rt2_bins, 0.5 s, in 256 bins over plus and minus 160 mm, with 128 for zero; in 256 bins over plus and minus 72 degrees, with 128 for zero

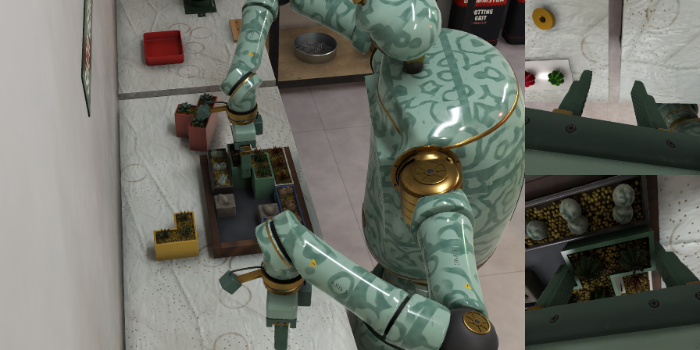R 427 -150 62, 0 0 -100, 16 -99 0, 90. L 346 417 172, 0 0 -100, -5 -100 0, 51. Base. Camera 374 1191 1191, 0 -75 -66, -100 -1 0

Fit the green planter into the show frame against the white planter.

0 128 128 126 127 128 128 12 128 128 128 128 128 128 137 128 128 128
